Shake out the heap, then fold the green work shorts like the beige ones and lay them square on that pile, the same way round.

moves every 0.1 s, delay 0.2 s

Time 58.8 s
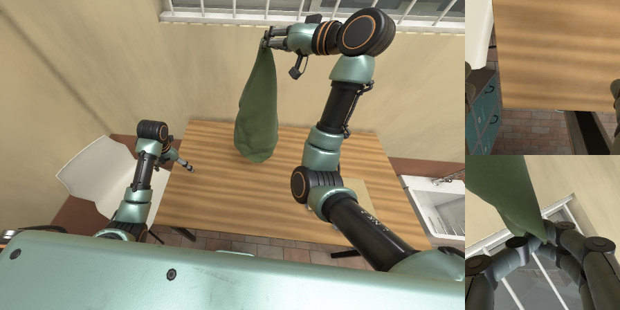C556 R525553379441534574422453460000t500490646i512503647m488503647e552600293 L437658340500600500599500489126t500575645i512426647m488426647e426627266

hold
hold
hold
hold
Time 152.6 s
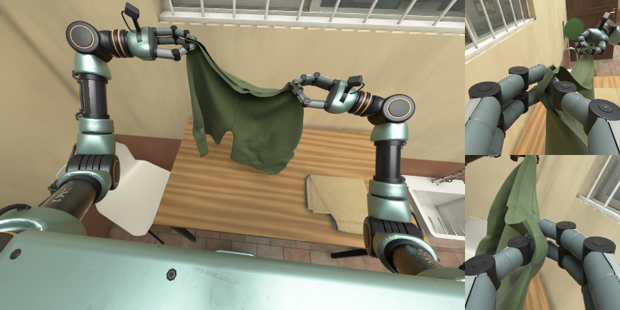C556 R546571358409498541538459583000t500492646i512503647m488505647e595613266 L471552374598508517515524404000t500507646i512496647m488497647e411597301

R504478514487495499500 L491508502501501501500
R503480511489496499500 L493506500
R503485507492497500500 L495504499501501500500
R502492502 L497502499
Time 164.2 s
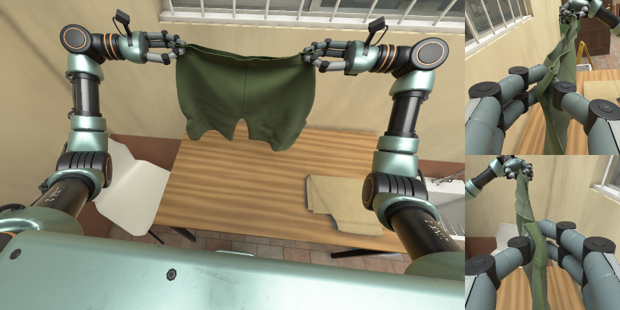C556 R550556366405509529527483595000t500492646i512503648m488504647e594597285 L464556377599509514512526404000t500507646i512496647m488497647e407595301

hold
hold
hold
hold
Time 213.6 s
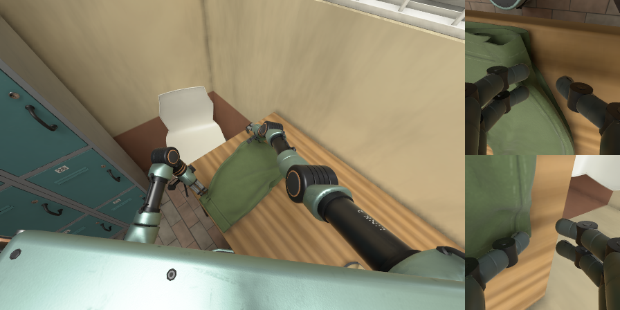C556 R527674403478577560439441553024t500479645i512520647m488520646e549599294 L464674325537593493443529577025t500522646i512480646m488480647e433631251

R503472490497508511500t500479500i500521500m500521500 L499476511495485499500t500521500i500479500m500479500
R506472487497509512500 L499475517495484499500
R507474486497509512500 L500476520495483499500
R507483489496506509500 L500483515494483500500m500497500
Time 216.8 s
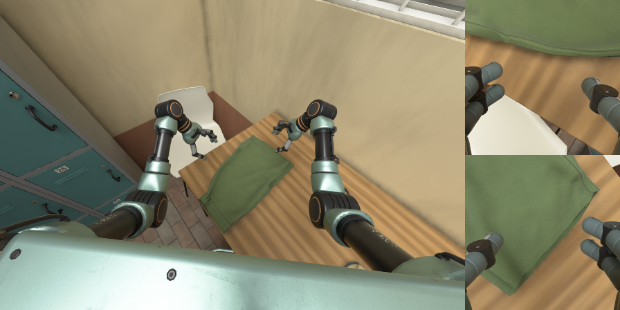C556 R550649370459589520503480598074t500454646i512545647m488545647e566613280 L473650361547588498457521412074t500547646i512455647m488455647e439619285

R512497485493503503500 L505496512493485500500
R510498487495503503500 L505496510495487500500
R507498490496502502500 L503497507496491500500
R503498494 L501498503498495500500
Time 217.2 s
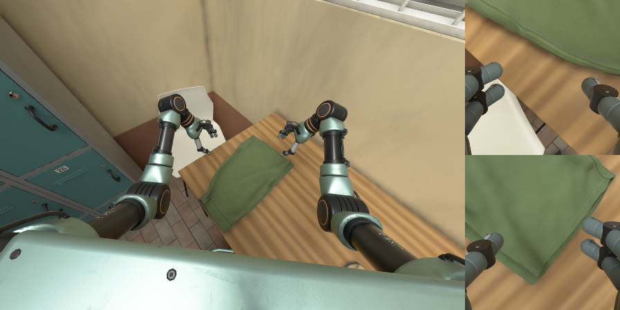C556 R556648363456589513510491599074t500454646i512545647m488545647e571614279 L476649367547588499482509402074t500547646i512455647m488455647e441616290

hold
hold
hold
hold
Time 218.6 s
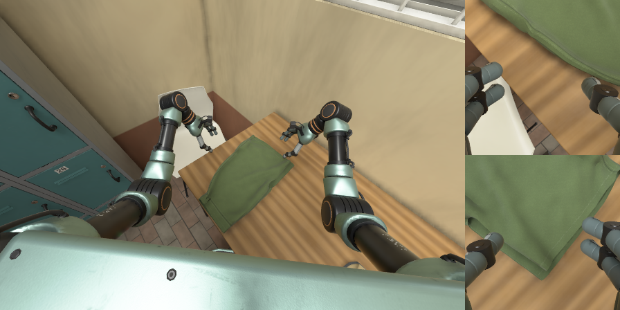C556 R557648361454588510512495599074t500454646i512545647m488545647e573614278 L476648369547588500491505401074t500547646i512455647m488455647e441615292

B498538460
B498547452
B497554444
B497561436
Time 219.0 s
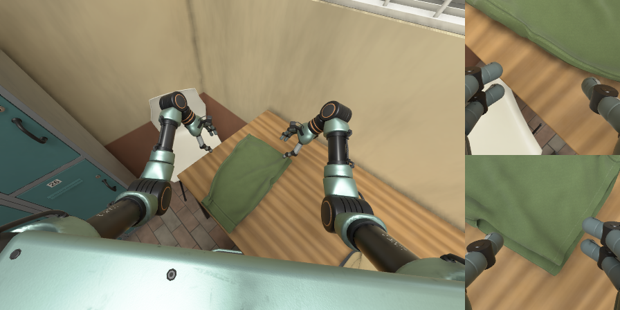C556 R557648361454588510512495599074t500454646i512545647m488545647e574614280 L476648370547588500491505401074t500547646i512455647m488455647e442615291

B498565431
B498568428
B498568428
B498569426
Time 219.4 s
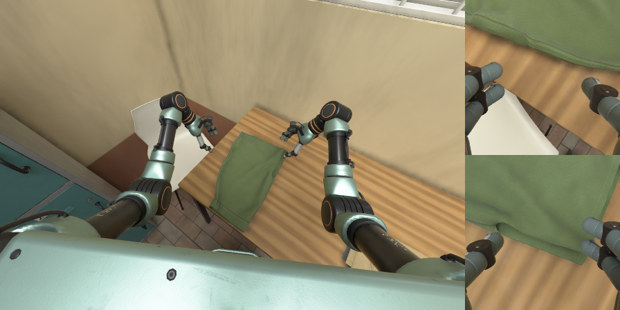C556 R557648361454588510512495599074t500454646i512545647m488545647e572614279 L476648370547588500491505401074t500547646i512455647m488455647e441615292

B498568427
B498565431
B498562435
B498557440
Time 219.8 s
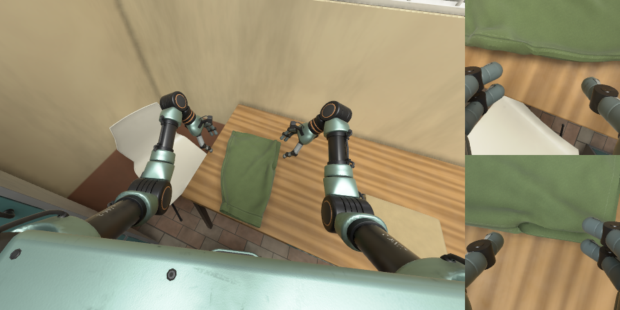C556 R558648361454588510512495599074t500454646i512545647m488545647e576614280 L477648370547588500491505401074t500547646i512455647m488455647e444615291

B497550447
B498542455
B498532465
B498522476
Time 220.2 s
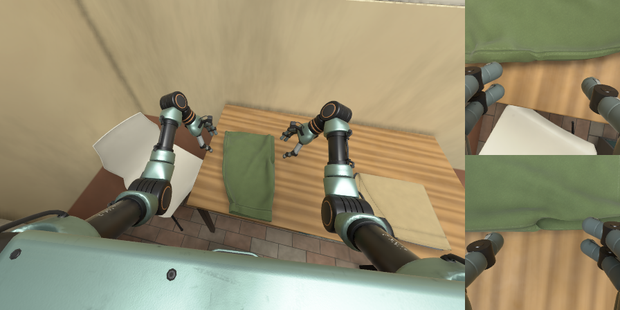C556 R558648361454588510512495599074t500454646i512545647m488545647e575614279 L477648370547588500491505401074t500547646i512455647m488455647e444615291

B499512487
hold
hold
hold
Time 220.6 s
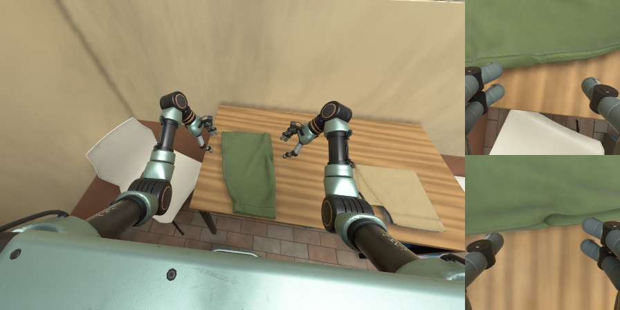C556 R558648361454588510512495599074t500454646i512545647m488545647e574614278 L477648370547588500491505401074t500547646i512455647m488455647e443615292

hold
hold
R494503499500500498500 L504504499500500501500
R490510500499500496500 L511510499500500503500
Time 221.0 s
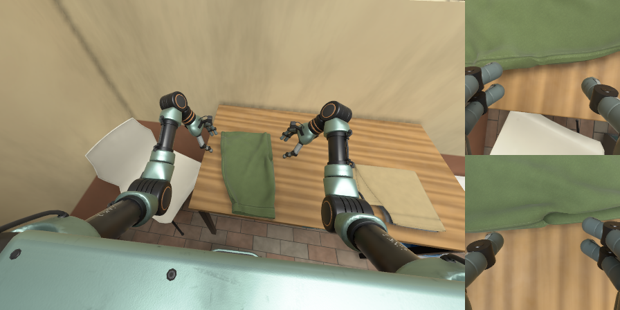C556 R558648361454588510512495599074t500454646i512545647m488545647e573614278 L476648369547588500491505401074t500547646i512455647m488455647e441615292

R485517502498500494500 L519516500499501504500
R481521503497501492500 L523520500499501505500
R478523503497501490500 L525523500499501507500
R478524502497501489500 L524525500499501508500
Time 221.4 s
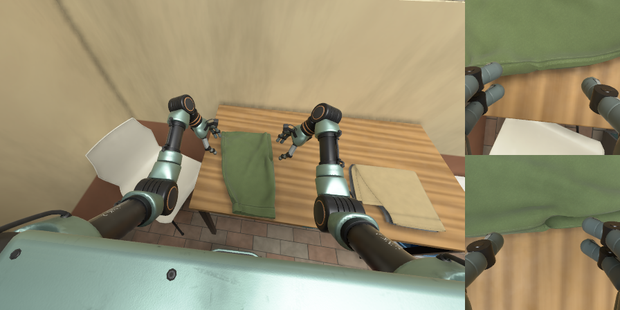C556 R554652362459591509512496599074t500454646i512545647m488545647e568614279 L481652370544590499490504401074t500547646i512455647m488455647e446614292

R481525501497500487500 L520526499499501508500
R484527501497500486500 L517527499500501509500
R488530501498501486500 L513530498501501510500
R492530500500501488500 L508530498503500510500
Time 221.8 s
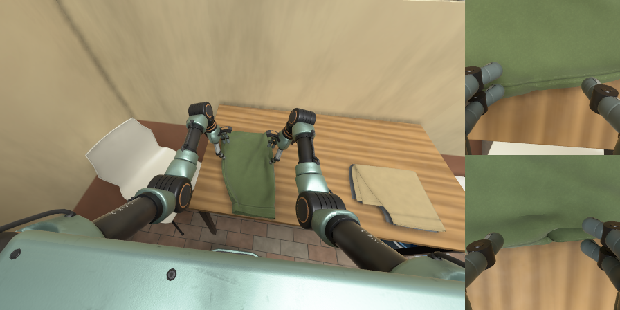C556 R545665363476597503512500599074t500454646i512545647m488545647e556613281 L491665370532595496488500401074t500547646i512455647m488455647e456612293

R495525499500500490500 L504525498504499509500
R497517499500500492500 L503517498504499508500
R499508499 L501509498502500505500
hold
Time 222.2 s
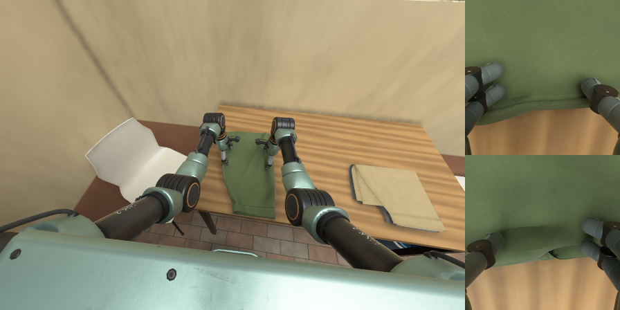C556 R542677364492600502513499599074t500454646i512545647m488545647e549611282 L494677370519598500488502401074t500547646i512455647m488455647e463610293

hold
R500499499
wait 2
R500501499 L500501499
R500502499 L500502499
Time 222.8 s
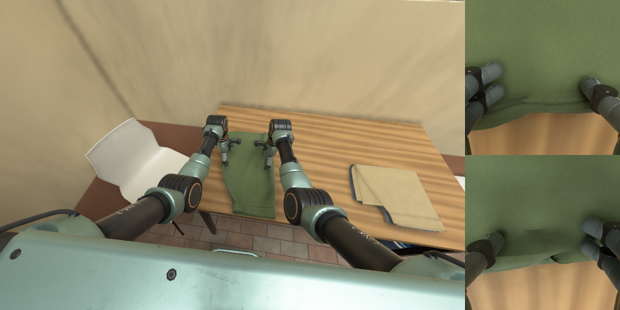C556 R542679364495600502513499599074t500454646i512545647m488545647e548610283 L494679370516599501487503401074t500547646i512455647m488455647e464609293

R500502499
hold
R500499498
hold
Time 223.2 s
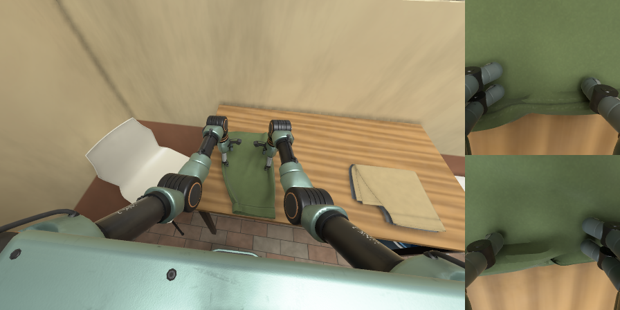C556 R542680364495600502513499599074t500454646i512545647m488545647e548610283 L494680370516599501487503401074t500547646i512455647m488455647e464609293

hold
R499501499 L500502498
R499503499 L500503499
L499502499
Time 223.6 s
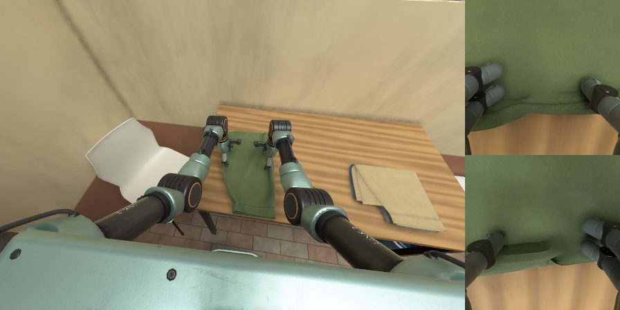C556 R542680364495600502513499599074t500454646i512545647m488545647e548610283 L494680370516599501487503401074t500547646i512455647m488455647e464609293

hold
Ri500501500
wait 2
R500501499m500501500 L500502499m500499500
R500503499 L500503499t500500499
Rt500499500 L499503498
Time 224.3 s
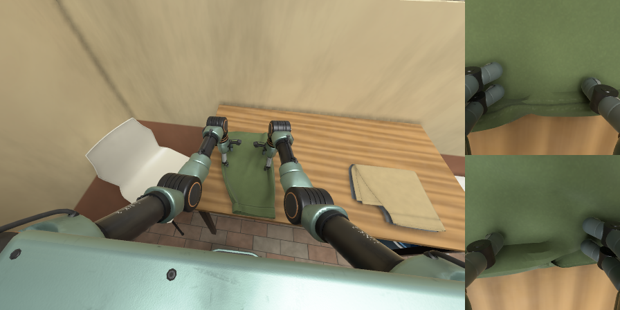C556 R542681364495600502513499599074t500454646i512545647m488545647e548610284 L494681370516599501487503401075t500547646i512455646m488455647e464609293

hold
hold
Rt500504500i500496500m500496500 L499502499t500495500i500504500m500504500
R500501499t500505500i500495500m500495500 Lt500494501i500505500m500505500
Rm500495500 L499501499i500505500m500505500
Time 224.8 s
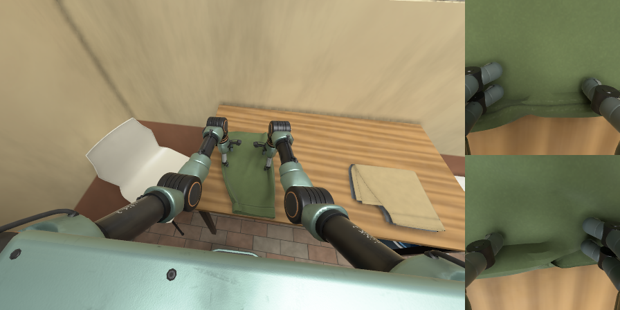C556 R542681364495600502513498599075t500453645i512545647m488545646e548610284 L494681370516599501487504401075t500547645i512455646m488454646e464609294

Rt500505500i500495500m500495500 Lt500495500i500505500m500506500
R500501498t500505500i500495500m500495500 Lt500495500i500505500
Rt500505500i500495500m500495500 Lt500495500i500505500m500505500
Rt500505500i500495500m500495500 Lt500495500i500505500m500505500
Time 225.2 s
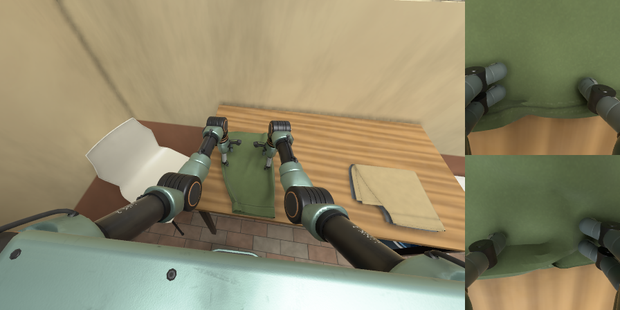C556 R542681364495600502513498599068t500457645i512542647m488542646e548610284 L494681370516599501487503401068t500543645i512460646m488457646e464609294

Rt500505500i500495500m500495500 Lt500495500i500505500
Rt500505500i500495500m500495500 Lt500495500i500505500m500505500
Rt500505500i500495500m500495500 Lt500495500i500505500m500505500
Rt500505500i500495500m500495500 Lt500495500i500505500
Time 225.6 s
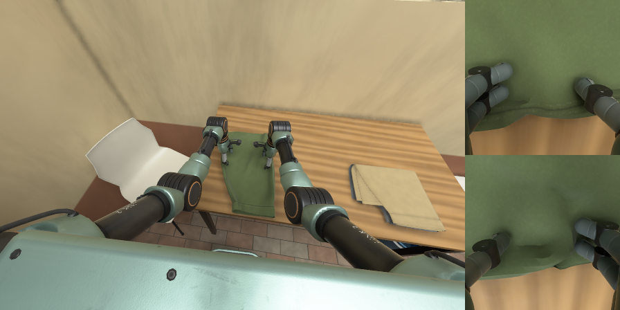C556 R542681364495600502513498599061t500460645i512538647m488539646e548610284 L494681370516599501487503401060t500540645i512465647m488460646e464609294

Rt500505500i500495500m500495500 Lt500495500i500505500m500505501
Rt500505500i500495500 Lt500495500i500505500
Rt500505500i500494500m500495501 Lt500495500i500505500m500505500
Rt500505500i500494500 L500502498t500495500i500505500m500501500
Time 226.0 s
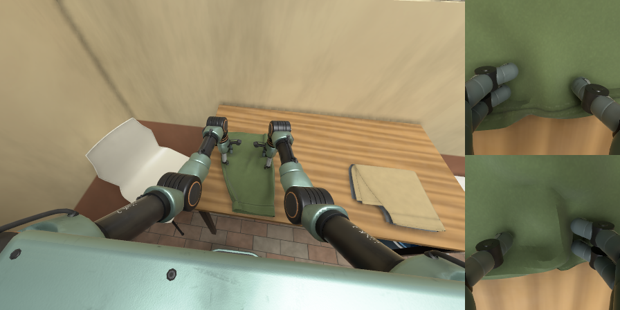C556 R542681364495600502513498599054t500463646i512534647m488535646e548610284 L494681370516599501487503401053t500536645i512470647m488462646e464609294

Rt500505499i500494499m500495500 Lt500495500i500505500
Rt500506500i500494500m500494500 Lt500495500i500505500m500499500
Ri500494500 Lt500495500i500505500
Rt500505500i500495500m500495500 Lt500495500i500505500
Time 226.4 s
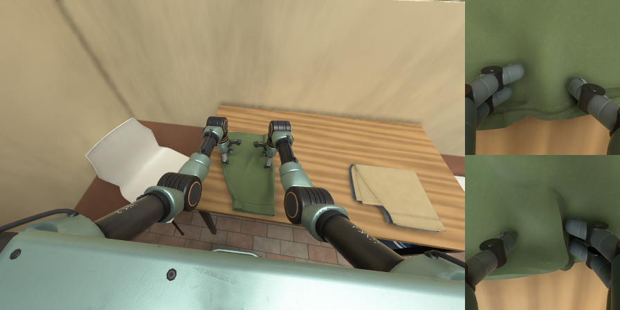C556 R542681364495600502513498599047t500467646i512529647m488532647e548610284 L494681370516599501487503401047t500533646i512475647m488462646e464609294

Rt500506500i500494500m500494500 Lt500495500i500505500
Ri500494500m500494500 Lt500494500i500506500
Rt500506500i500494500m500494500 Li500506499
Rt500506500i500493500m500494500 Lt500494499i500507499
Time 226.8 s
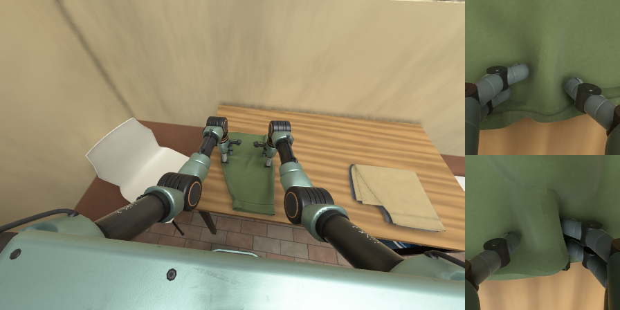C556 R542681364495600502513498599038t500471646i512524647m488528647e548610284 L494681370516599501487503401042t500529646i512479647m488462646e464609294

Rt500506499i500493499m500494499 Lt500494499i500507499
Rt500507499i500493499m500494499
Rt500507499i500493499m500494500 Lt500495500i500507499
Lt500495500i500502499
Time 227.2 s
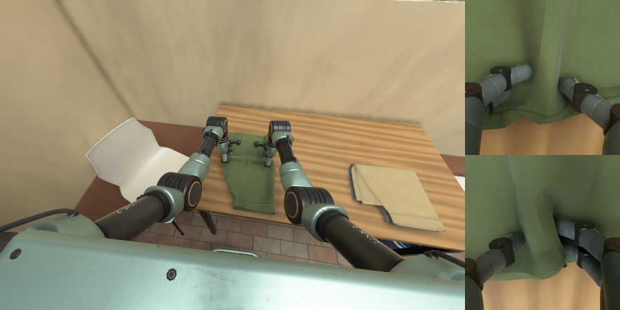C556 R542681364495600502513498599028t500475646i512518647m488522647e548610284 L494681370516599501487503401036t500525646i512482647m488462646e464609294

Rt500505500i500494500m500496501 Lt500495500
Rt500505500i500494500m500495500 Lt500495500
Rt500505500i500494500m500494500 Lt500494499
Rt500506499i500493499m500494499
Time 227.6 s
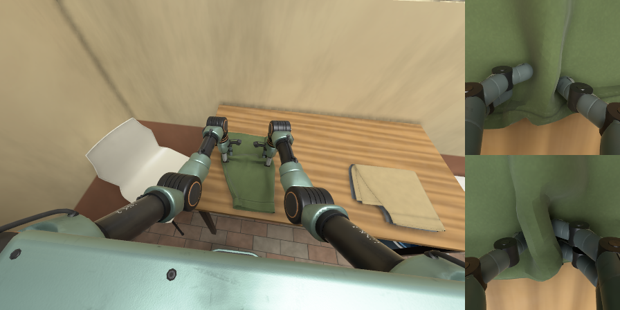C556 R542681364495600502513498599018t500480646i512513647m488517647e548610284 L494681370516599501488503401031t500521646i512483647m488463646e464609294

Rt500501499i500492499m500494500 Lt500494499
Ri500492499m500494500 Lt500495500i500502499
Ri500492499
Ri500492499m500494500 Lt500495500
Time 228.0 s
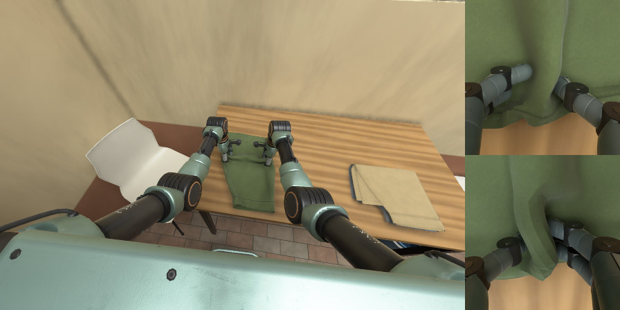C556 R542681364495600502513498599012t500482646i512509648m488513647e548610284 L494681370516599501487503401028t500517645i512482647m488463646e464609294

Ri500497499m500494500 Lt500494500i500501500
Rm500493499
Rt500501499i500498498m500492499 Lt500495498i500504499m500503500
Rt500502499i500495498m500497498 Lt500487494i500512496m500512499
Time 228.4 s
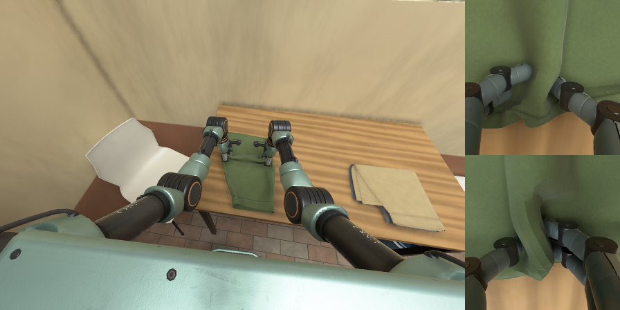C556 R542680365495600503513498599010t500480646i512506648m488508648e548610284 L494681370516599501487503401025t500514646i512482647m488463646e464609294

Rt500511496i500489495m500491495 Lt500479489i500519493m500519497
Rt500520492i500483492m500485492 Lt500479488i500519492m500519496
Rt500525489i500480490m500482491 Lt500482490i500518493m500515497
Lt500484491i500518493
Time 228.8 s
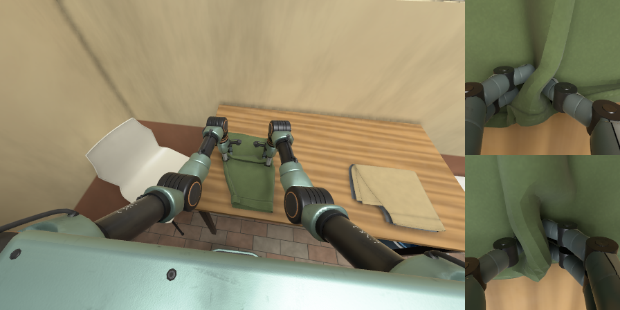C556 R542681364495600503513498599008t500480645i512504647m488505647e548610284 L494681370516599501487503401011t500506643i512486646m488470646e464609294

Ri500481490
Lm500508498
Lt500484491i500519493
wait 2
R500500498500500499500 L499500498t500483491m500508498
R500499498 L499499498
Li500520492
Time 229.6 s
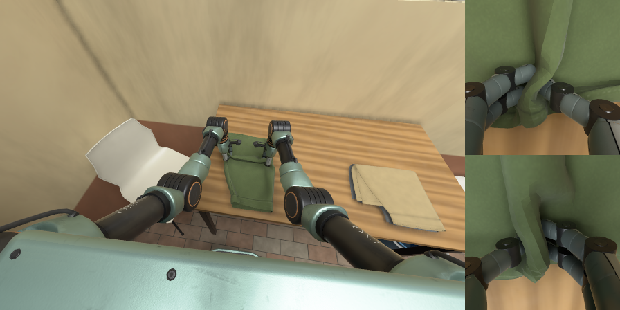C556 R542681364495600502513498599004t500482645i512503647m488504646e548610284 L494681370516599501488503401003t500503642i512486646m488478644e464609294

Lt500483490m500508498
Li500521492
Lt500482490m500509498
hold
hold
Li500522491m500509497
Lt500481489
hold
hold
Lm500510497
Li500523491
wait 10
R501497499500500502500 L499498498499500499500
R501494499500500504500 L498494499499500497500
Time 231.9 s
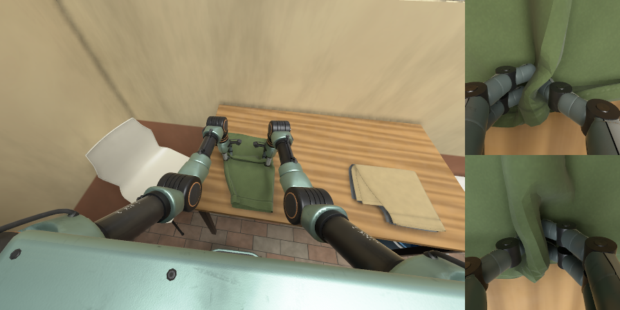C556 R542681364495600502513498599004t500482645i512503647m488503646e548610284 L494681370516599501488503401002t500502644i512486647m488480645e464609293

R501488499500500505500 L498489499498500495500
R501483499500500506500 L498484499498501495500t500480488i500523490
R501480499500500506500 L498481500498501495500
R501480499501499506500 L499481499498500494500
